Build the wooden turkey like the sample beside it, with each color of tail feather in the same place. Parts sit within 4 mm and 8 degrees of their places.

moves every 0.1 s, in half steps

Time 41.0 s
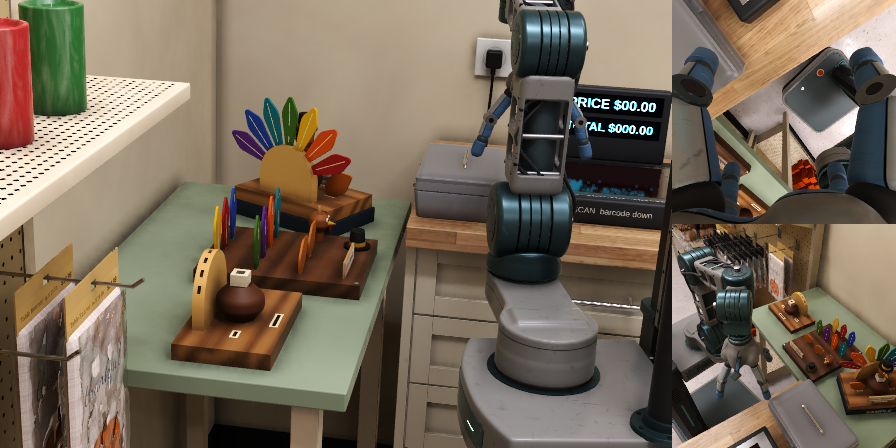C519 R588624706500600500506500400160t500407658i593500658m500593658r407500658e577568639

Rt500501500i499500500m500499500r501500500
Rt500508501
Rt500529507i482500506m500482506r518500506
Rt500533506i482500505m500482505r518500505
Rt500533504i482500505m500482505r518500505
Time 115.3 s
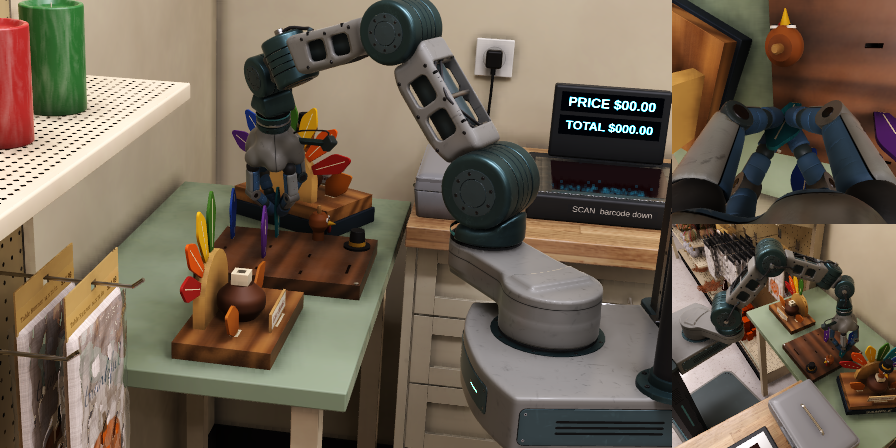C519 R479658721504596527419519445008t500486657i514500658m500513658r487500658e527568661

R500498500t500514491i478500486m500477485r523500485
R500484500t500513492m500479486
R500470500t500513493i480500488m500479487r521500487
R497462495498500500500
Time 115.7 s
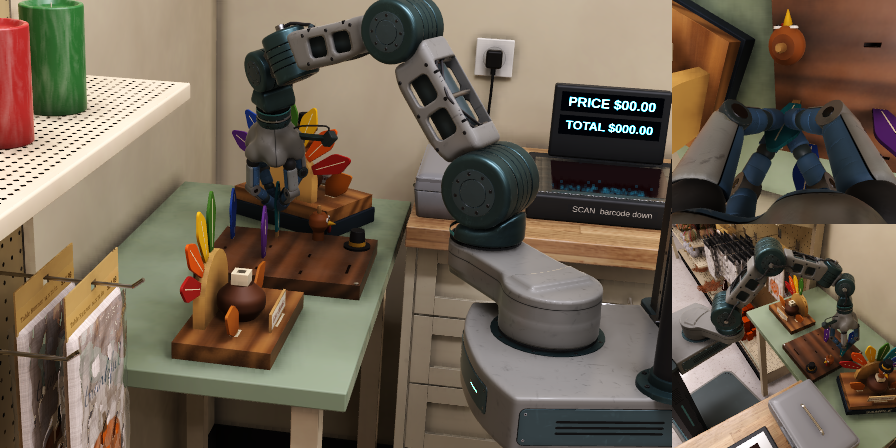C519 R479655721504596527419519445005t500488656i513500656m500512657r488500657e527567660

R490458486496500501500
R476458461489500504500
R463458435481500507500
R458460415478500510500
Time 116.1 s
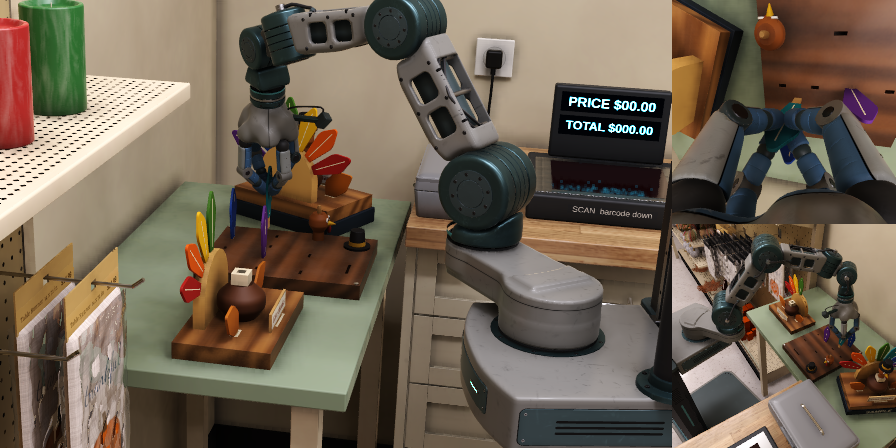C519 R475646713501598519418512444005t500487656i513500656m500512657r488500657e528565657

R458464407478498510500
R463468400478498508500
R467470397481500507500e518488481
R472472394483500507500
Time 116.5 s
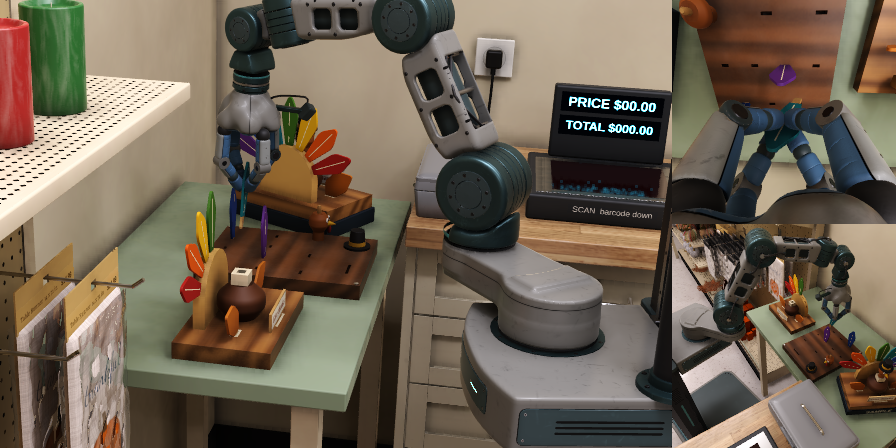C519 R466639692495600506418499442005t500488656i513500656m500512657r488500657e531562652

R478472395485500505500
R483472391486500501500
R485472390486500500500
R491470393487500496500
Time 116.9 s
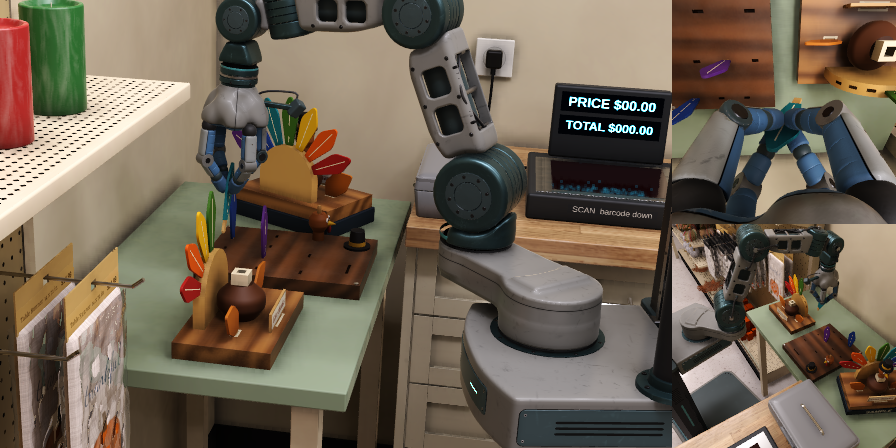C519 R462632669493600496418492443005t500488656i513500656m500512657r488500657e533559645

R494470395489500494500
R497478414491500492500
R501488437493500493500
R502496468
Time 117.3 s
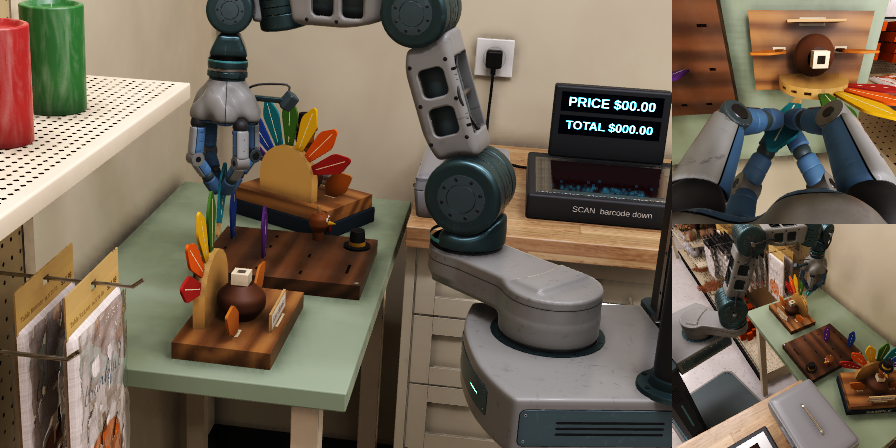C519 R462627651498600491418493443005t500488656i513500656m500512657r488500657e532557640

hold
hold
hold
R497504495500500502500
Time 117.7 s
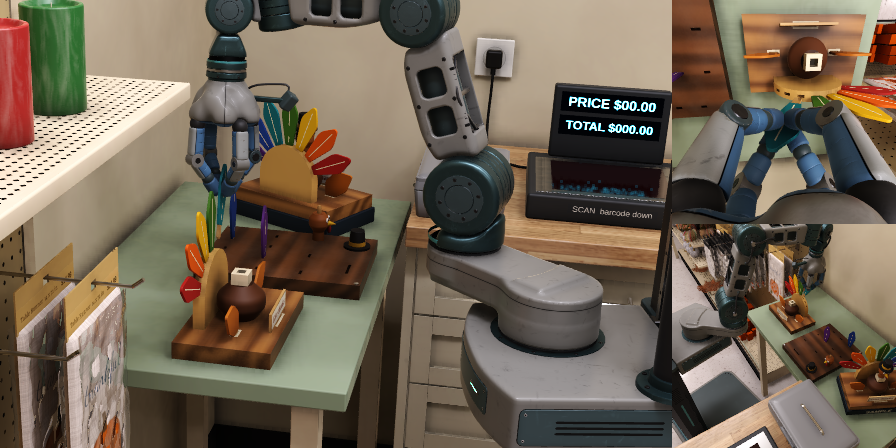C519 R462627650498599490418493443005t500488656i513500656m500512657r488500657e531557640

R497506493504502503500
R499510494
R501514494
R499520492
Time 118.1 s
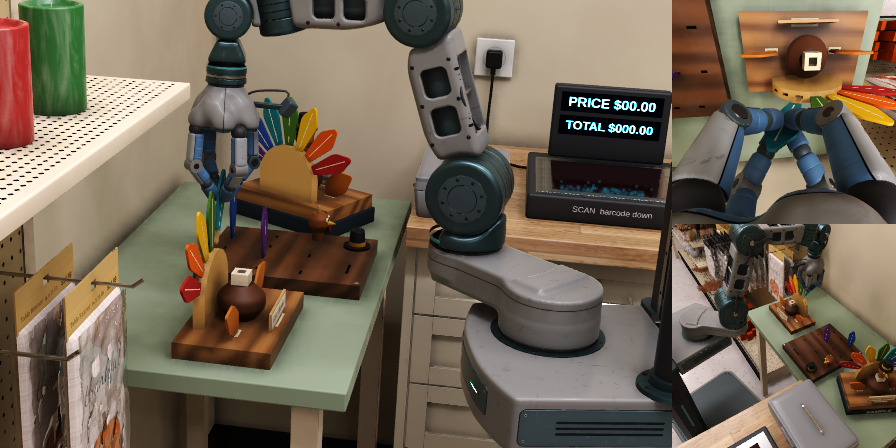C519 R461630648497600492417493444005t500488656i513500656m500512657r488500657e532557638

R498524489
R498526489
R500524490
R499514494
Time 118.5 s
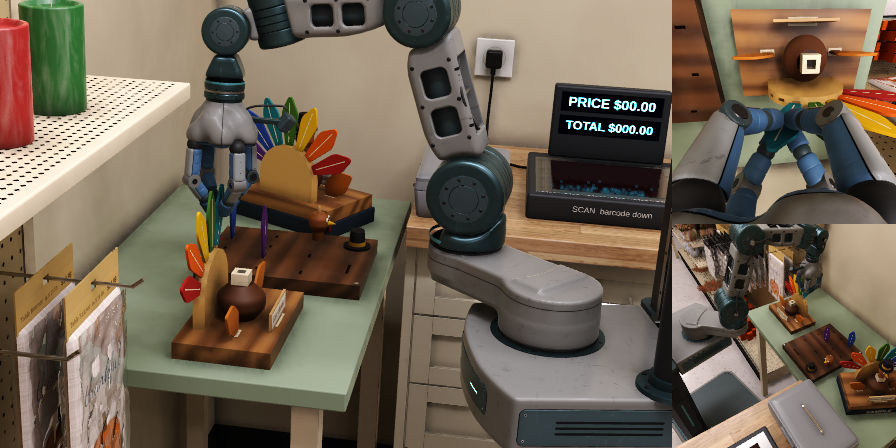C519 R461635646497600491417493444005t500488656i513500656m500512657r488500657e532557638

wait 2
Rt500509495i485499491m500484490r516499490
Rt500503498i495500497m500494497r506500497
R500498500t500499500i501500500m500501500r499500500
R500494500t500497500i503500500m500503500r497500500
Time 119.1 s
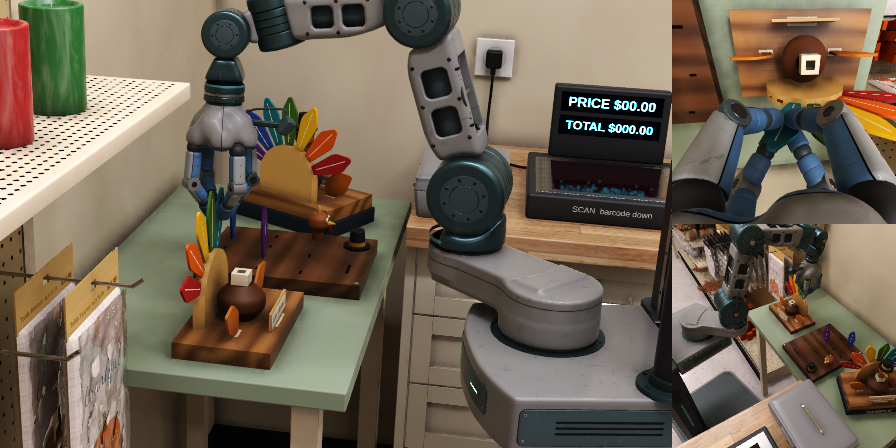C519 R461635646497600492417493444007t500486656i514500657m500513657r487500657e532557638

R500482502t500495500i505500500m500505500r495500500
R501470504t500490500i510500500m500511499r489500499
R503464509502500502500t500489501i511500501m500512500r488500500
R503462515504500503500t500494501i506500501m500508500r492500500
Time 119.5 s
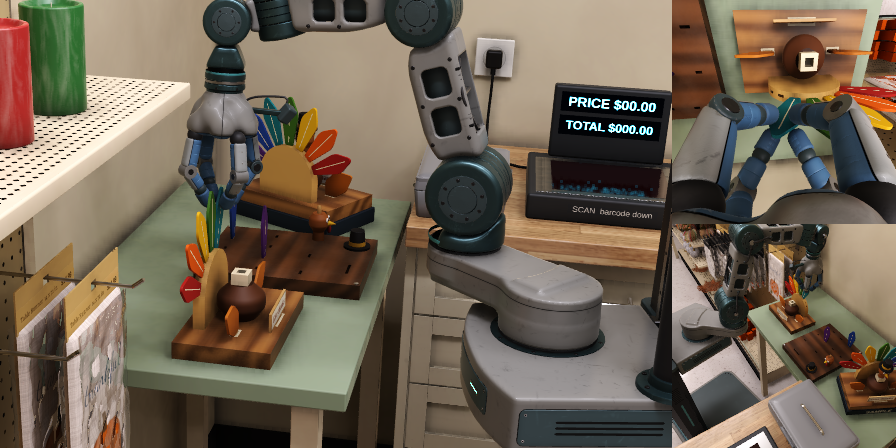C519 R461630647496600492417493444025t500477657i522500657m500522657r478500657e533557637

R503462527507500505500t500499501m500503501r497500501
R501466539511500506500
R501470553517500509500m500499500r501500500
R501472565521500510500
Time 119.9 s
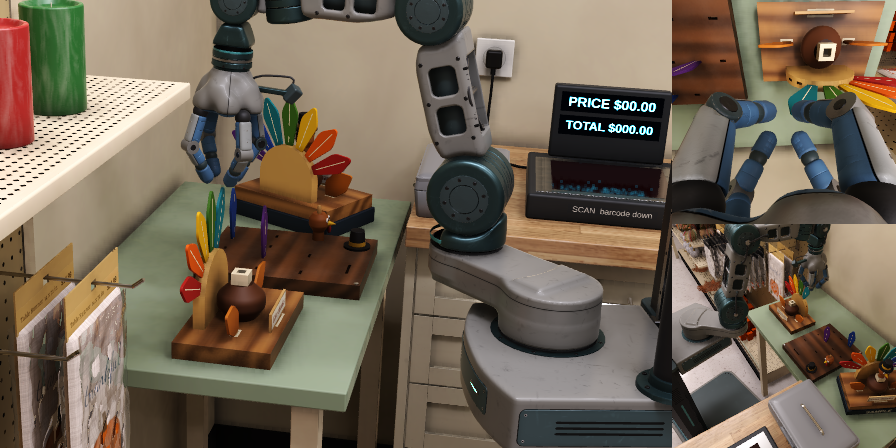C519 R461622655492600500418493443030t500476658i524500658m500525658r475500658e537556637

R502478582525498510500
R501488596529498509500e500500502
R498510601530498501500
R495532599529500495500
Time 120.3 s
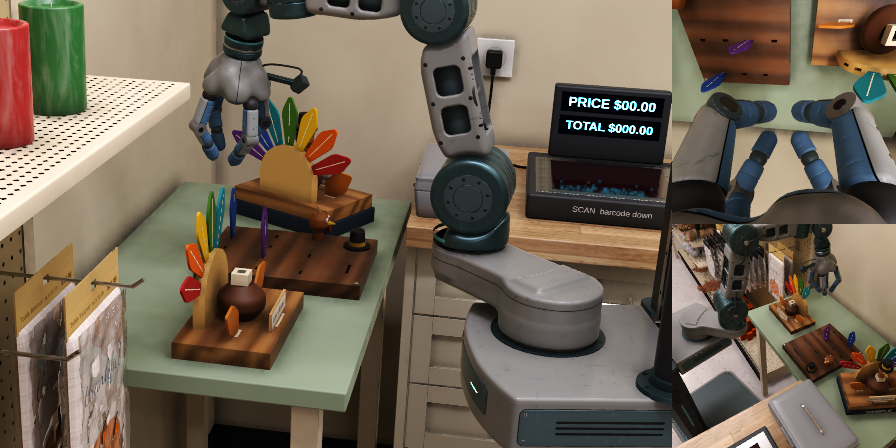C519 R462620675486597517419499441029t500476658i524500658m500524657r476500657e537556638

R488550591528500491500
R489558587527502486500
R489562587525504482500
R489566585524506480500
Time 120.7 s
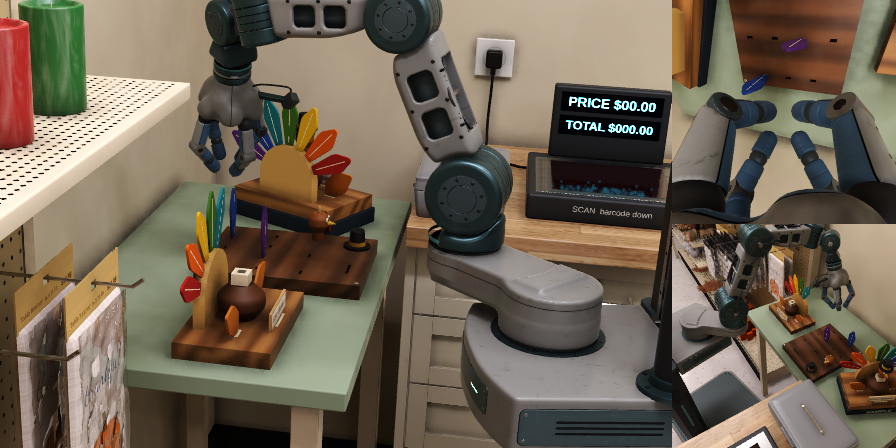C519 R460631694495594534419517444029t500476658i524500658m500524657r476500657e523561640

R492570582522506481500
R497570577519504485500
R500562557514502490500
R502548537509502495500
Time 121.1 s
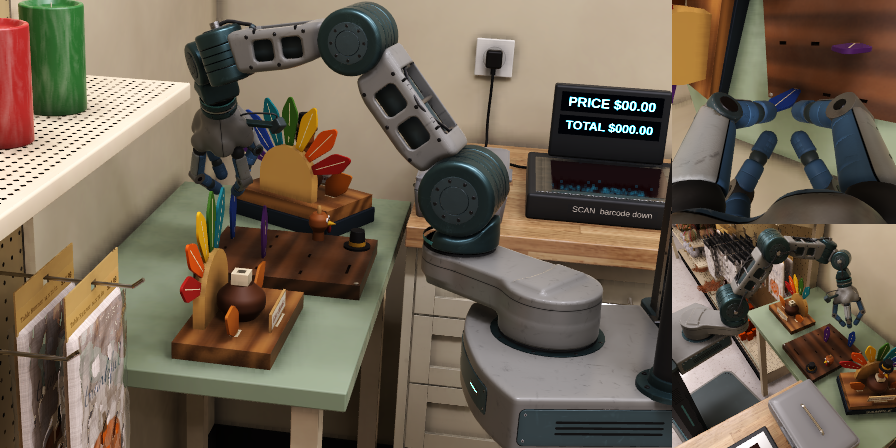C519 R459645710507589545420532449029t500476658i524500658m500524657r476500657e510570645

R501526516
hold
R500502500500500500500
hold
R500500500
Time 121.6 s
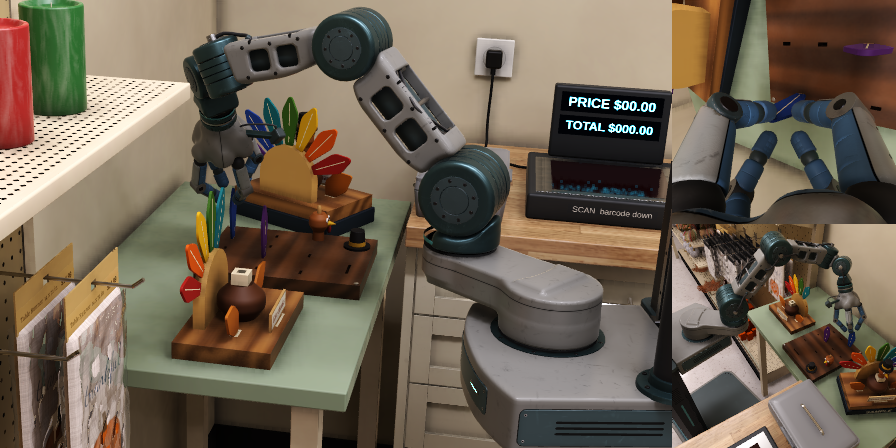C519 R459649712508588547420533450029t500476658i524500658m500524657r476500657e508571646

R500500500t500505500i495500500m500495500r505500500
R501510506
R502524513t500505500i494500500r505500500
R503532519t500506500i494500500m500495500r505500500
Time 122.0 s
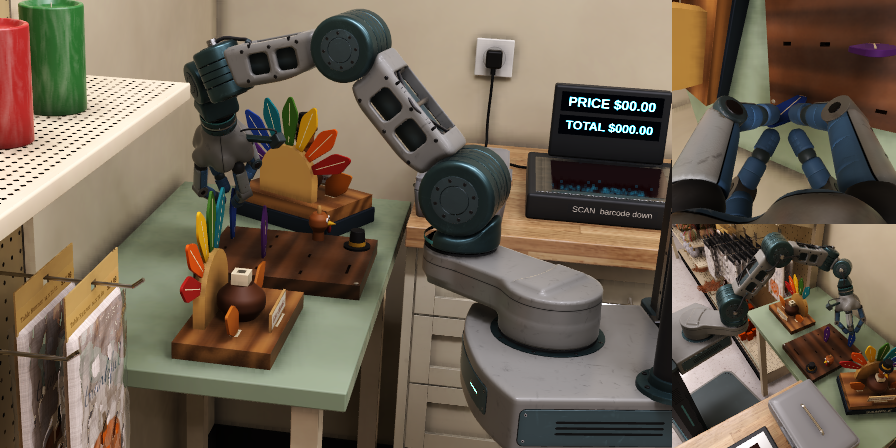C519 R459652714508588547420534450019t500481658i519500658m500520657r480500657e508572647

R503532517t500505500i494500500m500495500r505500500
R501528516t500506500i494500500m500495500r505500500
R501526514498500500500t500506500i494500500m500495500r505500500
R501516508t500501500i494500500m500495500r501500500
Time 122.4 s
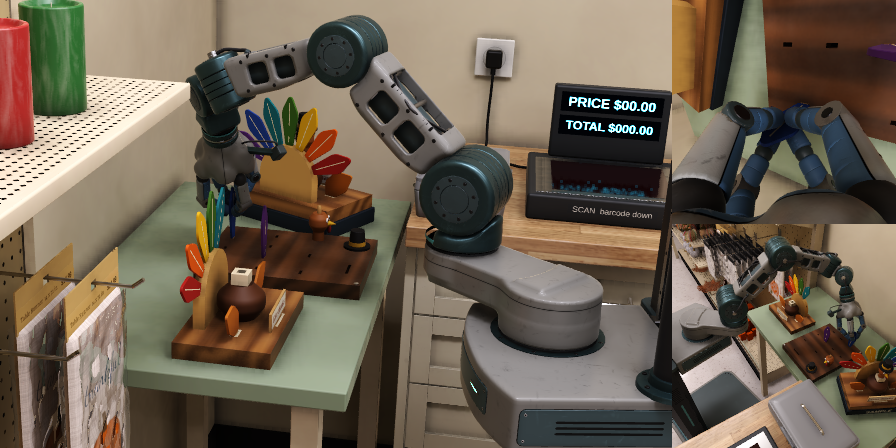C519 R460658717508588546420533450009t500487658i513500658m500515658r484500658e507575650

R502506502t500503498i494500497m500495497r506500497
Rt500509494i487500491m500487492r515500491
R500498500t500514492i479500486m500479487r522500487
R500484500t500514492i479500486m500479487r522500487
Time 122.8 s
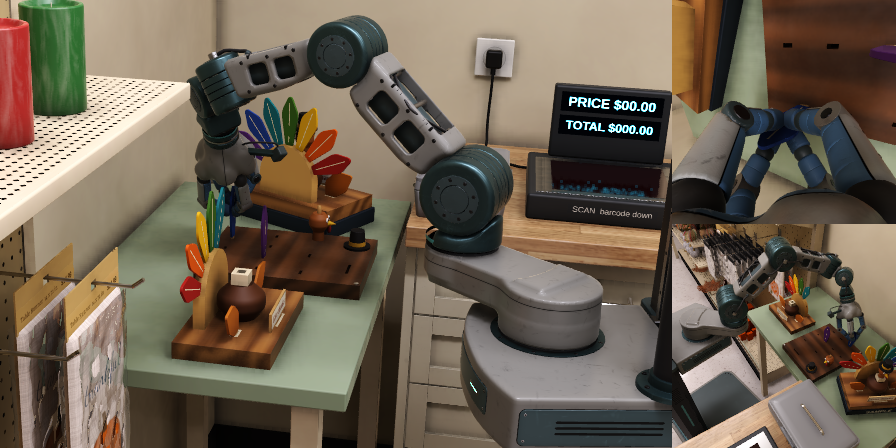C519 R460658717508588546420533450005t500488657i512500657m500513656r487500656e507575651

R498470498r520500488
R499462496498500502500
R500462488494500501500
R502466464483500503500
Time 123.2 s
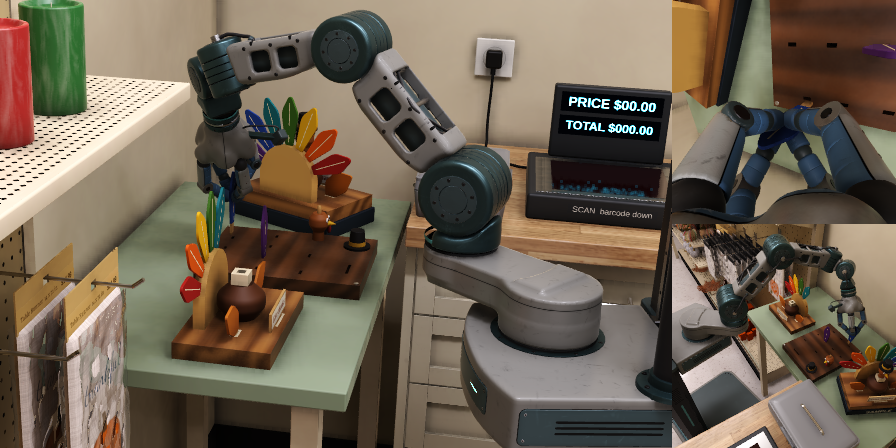C519 R460650715507590543420531449005t500489657i511500657m500513656r487500656e508573649

R501470439473500505500e533478500
R503472425464500506500
R504476421462500506500
R503478413462500506500
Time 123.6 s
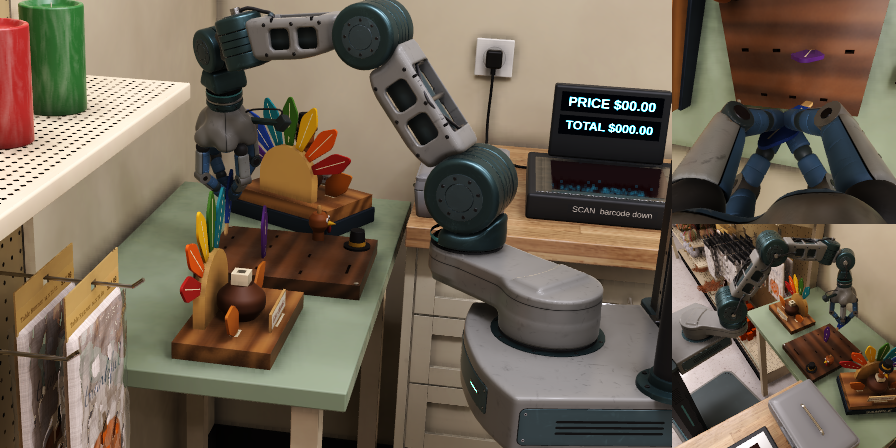C519 R460645699503598520419514443005t500489657i511500657m500513656r487500656e516568649

R505478405460500505500
R509476404460502505500
R511474402460502505500
R513474401460502507500
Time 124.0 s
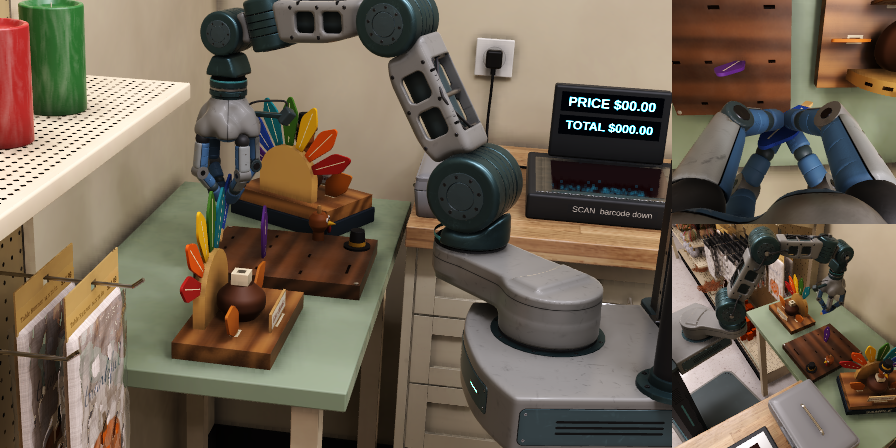C519 R461639677499600494418496443005t500489657i511500657m500513656r487500656e524563650

R516474407460500507500
R515480426466500506500
R514488446475500504500
R508496467484500501500
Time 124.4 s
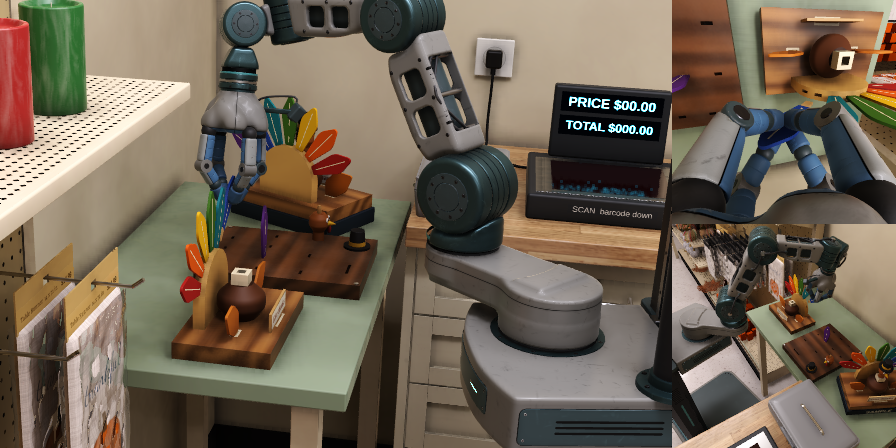C519 R464635663495597475419482445005t500489657i511500657m500513656r487500656e526562651

R504502487
hold
hold
hold
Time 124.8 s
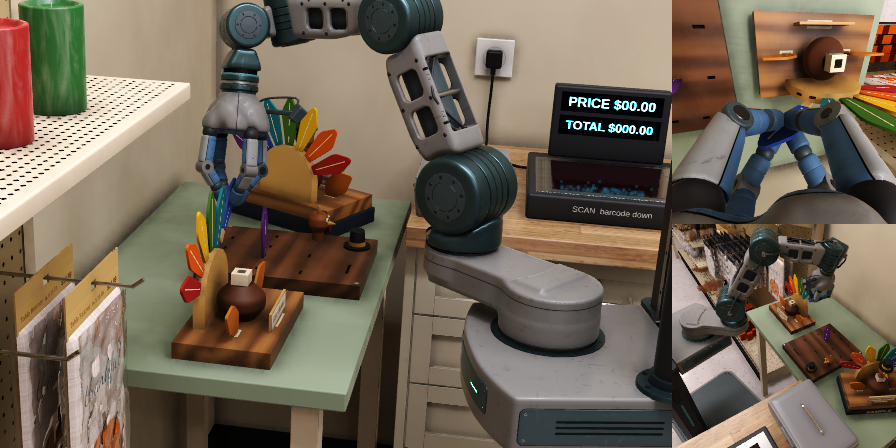C519 R464635662496596473419481445005t500489657i511500657m500513656r487500656e525562652

hold
R499500496504500499500
R499502492509500497500
R500504490509500497500
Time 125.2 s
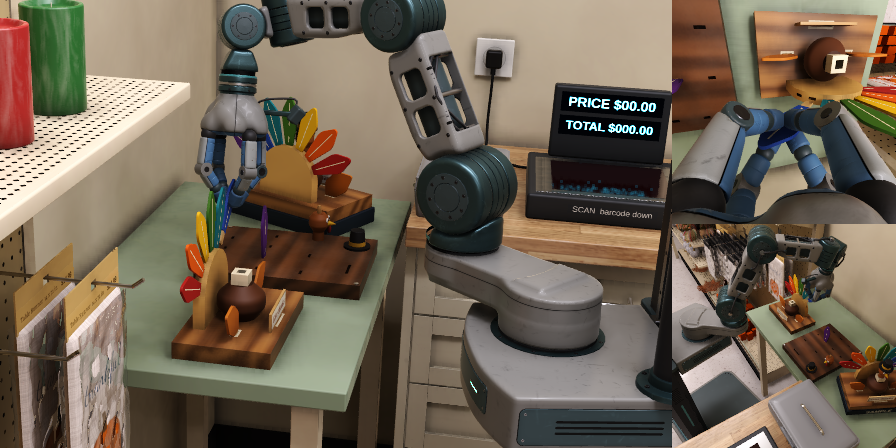C519 R464636661497597476418484444005t500489657i511500657m500513656r487500656e526561650

R499506492
R499508494
R499508492
R496510487
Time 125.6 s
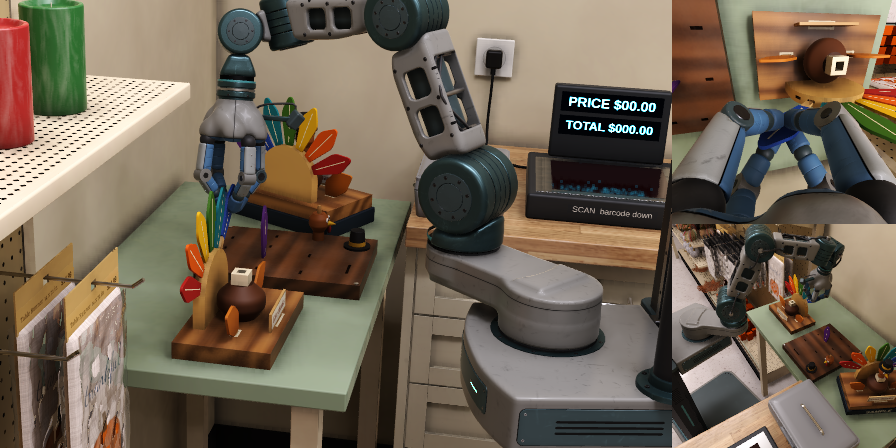C519 R464638659497597477418485444005t500489657i511500657m500513656r487500656e527560648

R497516483
R497520481
R497518481r519499489
R498512487
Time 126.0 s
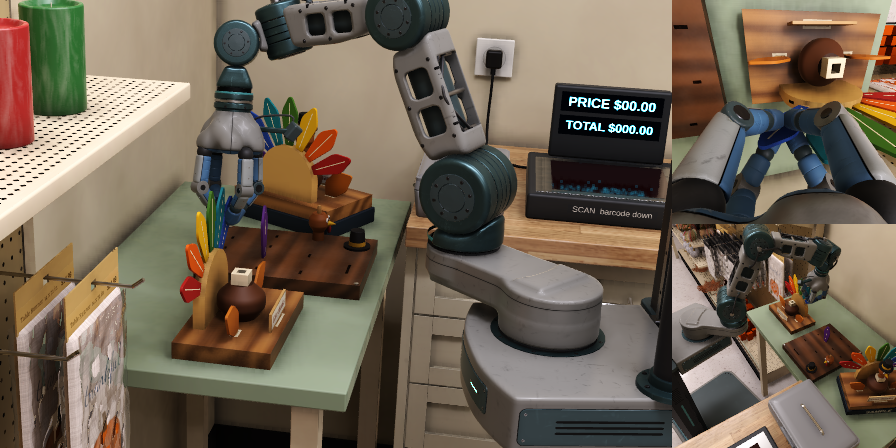C519 R463642656497597477418485444005t500489657i511500657m500513656r487500656e527560646

hold
hold
Rt500510495i484499491m500485492r514499492
R498498498t500503498i495500497m500495497r505500497
Rt500499500i501500500m500501500r499500500
